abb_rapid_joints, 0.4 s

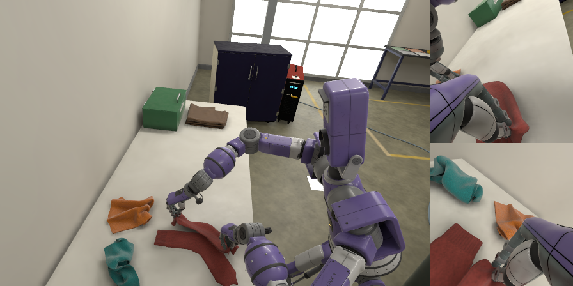R joints 114 23 -107 74 56 -52 68, 662 -75 71, 0 0 -100, 100 2 0, 0, tips 15 37 124, 22 51 126, 4 48 124, -13 47 122. L joints 83 50 -74 125 54 -58 19, 418 53 71, 0 0 -100, -57 82 0, 0, tips 15 -39 125, 22 -49 125, 8 -50 125, -13 -47 121. Torso joints 417. Base. Camera 531 742 991, -1 -84 -54, -99 -5 9
T_ROB_R: MoveAbsJ [114.0,22.9,-106.7,74.3,56.2,-52.4,67.9], vmax, fine, tool0;
T_ROB_R: g_MoveTo 0.0;
T_ROB_R: Set_thumb [15.4,37.4,124.5];
T_ROB_R: Set_index [22.0,50.8,125.8];
T_ROB_R: Set_middle [4.2,47.7,124.4];
T_ROB_R: Set_ring [-12.8,46.9,121.9];
T_ROB_L: MoveAbsJ [82.6,49.6,-73.6,125.5,54.5,-58.4,19.2], vmax, fine, tool0;
T_ROB_L: g_MoveTo 0.0;
T_ROB_L: Set_thumb [15.1,-38.9,125.2];
T_ROB_L: Set_index [21.9,-49.5,125.4];
T_ROB_L: Set_middle [7.9,-49.7,125.2];
T_ROB_L: Set_ring [-12.6,-46.5,121.2];
Set_torso [417.2];
Set_base [0.0,0.0,0.0];

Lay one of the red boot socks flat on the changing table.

T_ROB_R: MoveAbsJ [112.7,15.3,-107.4,67.5,56.1,-52.5,69.9], vmax, fine, tool0;
T_ROB_R: Set_thumb [19.9,73.8,105.5];
T_ROB_R: Set_index [18.1,28.0,114.5];
T_ROB_R: Set_middle [4.9,38.7,119.2];
T_ROB_R: Set_ring [-12.7,47.3,121.9];
T_ROB_L: MoveAbsJ [81.8,56.5,-73.6,123.4,60.2,-52.6,10.8], vmax, fine, tool0;
T_ROB_L: Set_thumb [19.6,-78.3,104.4];
T_ROB_L: Set_index [18.3,-27.5,114.3];
T_ROB_L: Set_middle [4.9,-40.2,119.8];
T_ROB_L: Set_ring [-12.6,-46.4,121.2];
Set_base [0.1,-0.2,0.0];
